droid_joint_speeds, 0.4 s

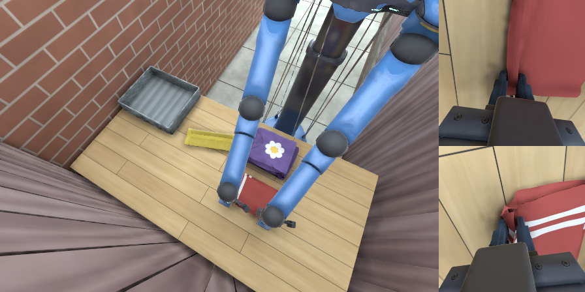R joints -12 53 26 1 -85 101, 659 -91 15, -10 0 -99, -99 0 10, 19. L joints -12 53 27 1 -85 -78, 659 85 14, -10 0 -100, -100 0 10, 19. Torso joints 658. Base. Camera 821 -20 977, -35 -23 -91, -50 87 -3

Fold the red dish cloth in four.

[0.00, 0.04, -0.08, 0.00, 0.03, 0.00, 0.94, 0.00, 0.09, -0.19, 0.01, 0.09, -0.01, 0.92, 0.000, 0.000, 0.000, 0.000]
